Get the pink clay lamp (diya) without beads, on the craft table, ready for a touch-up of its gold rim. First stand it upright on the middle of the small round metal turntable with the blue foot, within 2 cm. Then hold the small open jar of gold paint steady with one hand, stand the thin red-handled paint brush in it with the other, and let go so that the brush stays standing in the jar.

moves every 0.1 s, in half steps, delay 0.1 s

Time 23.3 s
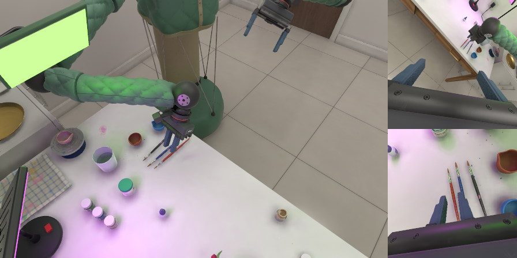C553 R468686369467588466428500570024e362635415 L550632444454562436412460525110e662646556

R492534497
R494532496
R498526498
R500514500
R498506502
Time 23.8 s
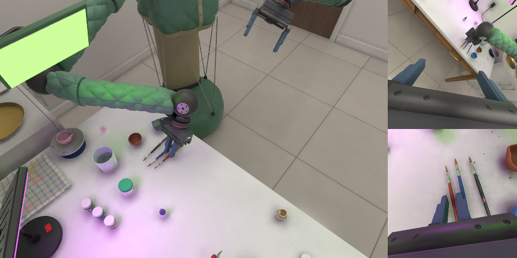C553 R467694368467588466428500570018e362638416 L550632444454562436412460525110e662646556

R498498502
R498496502500500500494
hold
R500498502500500500496
hold
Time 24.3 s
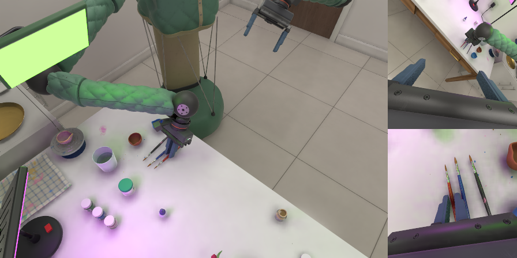C553 R467695368467588466428500570012e362638416 L550632444454562436412460525110e662646556

R500498502500500500497
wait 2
R498498500
R498496500
R498488500
R498476502
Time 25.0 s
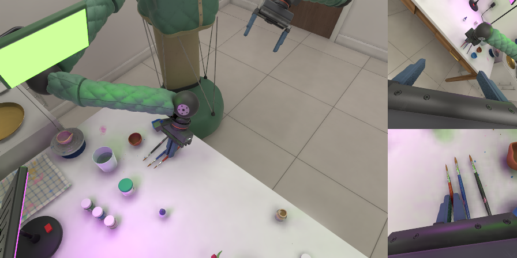C553 R467695368467588466428500570006e362638416 L550632444454562436412460525110e662646556

R498458502
R500448502
R500452502
R498466502
R498482500
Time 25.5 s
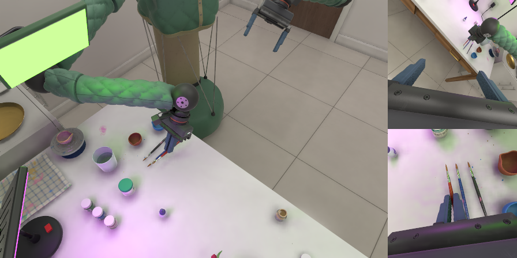C553 R467686368467588466428500570006e362635415 L550632444454562436412460525110e662646556

hold
hold
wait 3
R500498504
hold
hold
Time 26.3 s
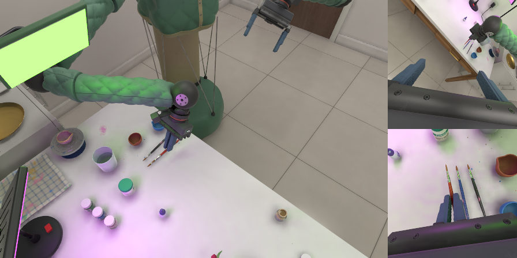C553 R467684368467588466428500570006e362634415 L550632444454562436412460525110e662646556

hold
R508496495502500496500 L499502490500500498460
R517494491503502492500e517502493 L502506476498500498460
R535492479509504485500e529504488 L502514454498498496460
R550488470513508481500e539506483 L505520437498498494460
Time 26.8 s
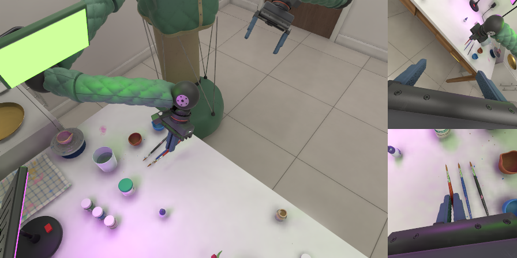C553 R469684367470590468429501570006e363634415 L550634440454562436411461525095e661647554

R567486463516508473500 L506526417495498492468
R575486458518510469500 L509530405495496492500
R579482456518510467500 L510530399495496492500
R581482454520510466500 L510532395493496490500
R579480454518510469500 L510532397493496490500
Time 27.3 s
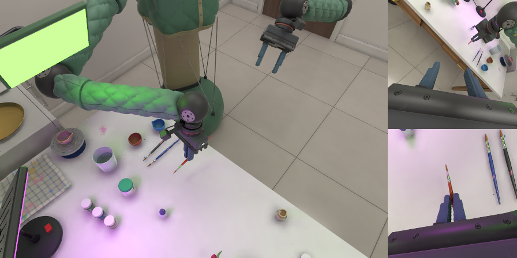C553 R488681356492599485436507577006e373637411 L553642416460562433409467524052e655653540

R581480454518510467500 L510532397493496490500
R579480456518510467500 L510532399493496490500
R579482456520510466500 L508532399493496490500
R581480454520510466500 L508532395495496490500e457522431
R579480454518510469500 L510530397495496492500e455520433
